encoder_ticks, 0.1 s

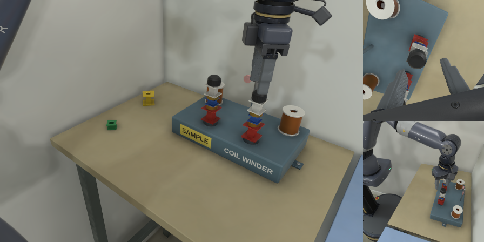R joints 16 50 50 0 81 40, 622 -159 208, -2 0 -100, -83 -56 1, 53. Torso joints 529. Camera 89 -316 451, 71 46 -54, 55 -83 2
2227,2619,2616,2047,2966,2508,53,529

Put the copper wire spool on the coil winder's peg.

2227,2557,2663,2047,2982,2509,52,529
